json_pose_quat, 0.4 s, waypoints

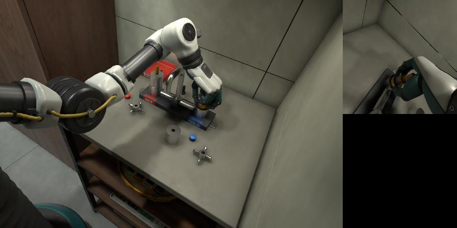R 586 -463 76, 1 0 -100, 3 -100 0, 26, tips 15 26 124, 24 67 125, 6 67 125, -9 41 58, -21 40 52. Base. Camera 73 -540 500, 68 23 -70, 43 -90 11
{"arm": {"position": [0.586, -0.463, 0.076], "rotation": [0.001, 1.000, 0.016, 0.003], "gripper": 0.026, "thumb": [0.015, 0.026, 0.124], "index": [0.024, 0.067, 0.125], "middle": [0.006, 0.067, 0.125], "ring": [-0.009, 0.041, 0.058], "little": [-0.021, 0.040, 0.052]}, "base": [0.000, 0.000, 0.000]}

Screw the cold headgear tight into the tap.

{"arm": {"position": [0.586, -0.462, 0.077], "rotation": [0.000, 0.988, 0.153, 0.000], "gripper": 0.033, "thumb": [0.015, 0.022, 0.124], "index": [0.024, 0.071, 0.125], "middle": [0.006, 0.070, 0.126], "ring": [-0.010, 0.041, 0.057], "little": [-0.021, 0.040, 0.053]}}
